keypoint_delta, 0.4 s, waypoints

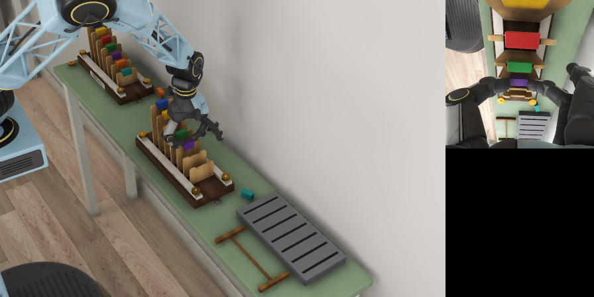R -104 1156 1439, 0 100 0, 82 0 58, 29, tips 0 -29 158, 30 95 175, 0 23 161, -30 95 176. Base. Camera 1284, 0 63 77, 100 0 0

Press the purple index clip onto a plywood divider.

R500510500512500509489500491t500521489i500499501m500469480r500499501 B500500500
